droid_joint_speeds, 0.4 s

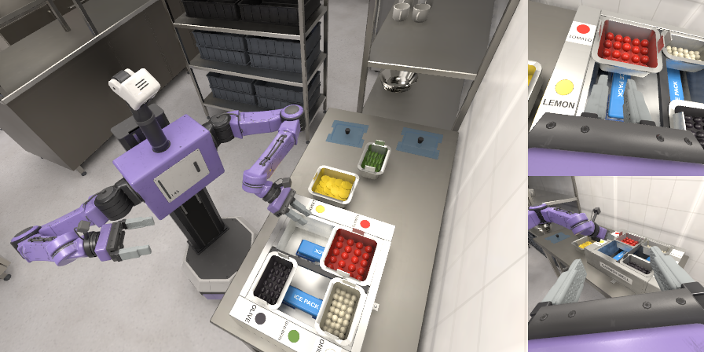R joints 103 112 109 140 -12 -49 143, 364 -213 380, 50 85 -16, 86 -47 18, 94. L joints 94 50 92 123 2 115 52, 565 196 196, 77 28 -57, 34 -94 0, 26. Torso joints 666. Base. Camera 946 -162 1072, -54 34 -77, 67 73 -15

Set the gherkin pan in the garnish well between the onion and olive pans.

[0.00, 0.00, 0.00, 0.00, 0.00, 0.00, 0.00, 0.00, -0.14, 0.82, 0.08, 0.24, 0.26, -0.66, -0.01, 0.73, 0.000, 0.000, 0.000, 0.000]
